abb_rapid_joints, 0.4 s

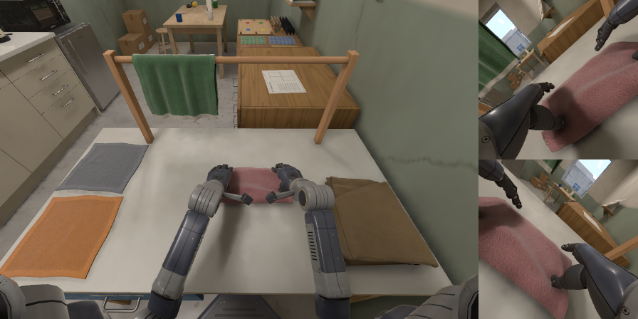R joints -24 4 22 107 4 -62 -7, 506 -152 824, 21 3 -98, 97 15 21, 74, tips 15 39 124, 23 123 115, 4 132 118, -15 127 113, -33 115 95. L joints -48 8 25 103 -16 -62 16, 500 49 825, 21 -3 -98, -97 12 -22, 73, tips 15 -41 123, 24 -126 113, 4 -131 118, -15 -127 112, -33 -115 95. Torso joints 559. Base. Head 0 48. Camera 111 0 1418, 67 0 -74, 0 -100 0
T_ROB_R: MoveAbsJ [-24.5,4.3,21.6,106.6,3.8,-61.6,-6.8], vmax, fine, tool0;
T_ROB_R: g_MoveTo 73.5;
T_ROB_R: Set_thumb [15.3,39.0,124.2];
T_ROB_R: Set_index [23.5,123.3,115.4];
T_ROB_R: Set_middle [4.1,131.7,118.5];
T_ROB_R: Set_ring [-14.9,127.5,112.8];
T_ROB_R: Set_little [-32.7,114.8,94.7];
T_ROB_L: MoveAbsJ [-47.9,8.4,24.9,102.9,-16.4,-62.4,15.9], vmax, fine, tool0;
T_ROB_L: g_MoveTo 73.1;
T_ROB_L: Set_thumb [14.7,-40.7,123.1];
T_ROB_L: Set_index [23.8,-126.4,113.1];
T_ROB_L: Set_middle [3.8,-131.2,118.4];
T_ROB_L: Set_ring [-14.8,-127.4,112.4];
T_ROB_L: Set_little [-32.8,-114.6,94.9];
Set_torso [558.7];
Set_base [0.0,0.0,0.0];
Set_head [0.0,48.0];

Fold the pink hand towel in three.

T_ROB_R: MoveAbsJ [-24.1,-3.7,21.5,113.3,6.5,-61.1,-6.2], vmax, fine, tool0;
T_ROB_R: g_MoveTo 78.9;
T_ROB_R: Set_thumb [15.0,34.0,125.4];
T_ROB_R: Set_index [23.8,127.4,113.1];
T_ROB_R: Set_middle [4.2,131.9,118.4];
T_ROB_R: Set_ring [-14.7,127.4,113.0];
T_ROB_R: Set_little [-32.6,115.0,94.5];
T_ROB_L: MoveAbsJ [-52.0,3.2,21.6,107.4,-19.9,-64.8,23.7], vmax, fine, tool0;
T_ROB_L: g_MoveTo 78.8;
T_ROB_L: Set_thumb [14.8,-35.3,124.1];
T_ROB_L: Set_index [24.0,-126.7,113.3];
T_ROB_L: Set_middle [3.9,-131.4,118.3];
T_ROB_L: Set_ring [-14.8,-127.5,112.4];
T_ROB_L: Set_little [-32.7,-114.8,95.2];
Set_base [0.0,0.1,0.0];
Set_head [0.1,48.0];
